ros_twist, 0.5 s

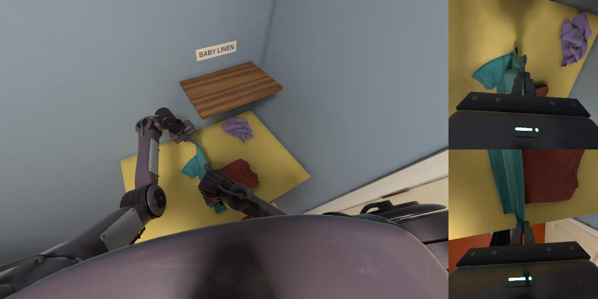R 292 -45 153, 5 -18 -98, 29 -94 19, 4. L 606 58 153, 11 -37 -92, 27 -88 39, 4. Base. Camera 125 -12 765, 54 -10 -83, -18 -98 0

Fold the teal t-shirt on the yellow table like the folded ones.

right_twist: {linear: {x: -0.013, y: 0.041, z: -0.028}, angular: {x: 0.03, y: 0.02, z: 0.00}}
right_gripper: {position: 0.001}
left_twist: {linear: {x: -0.012, y: 0.042, z: -0.027}, angular: {x: 0.06, y: 0.02, z: 0.00}}
left_gripper: {position: 0.001}
cmd_vel: {linear: {x: 0.000, y: 0.000}, angular: {z: 0.000}}
